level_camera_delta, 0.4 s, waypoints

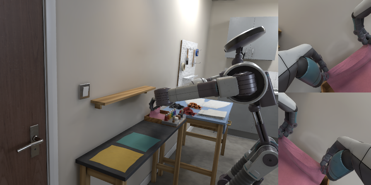R 256 523 2089, -38 92 12, -87 -40 28, 0, tips 22 53 151, 31 69 154, 6 67 153. L 163 523 1916, -32 91 25, 72 41 -56, 0, tips 24 -55 151, 30 -72 153, 7 -62 154. Base. Camera 1437, 1 19 98, 100 -6 0

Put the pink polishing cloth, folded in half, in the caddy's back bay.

R479507511506500519500t502521491i499483493m500494497 L479507511512500515500t502479490i499512496m500508496 B500500500
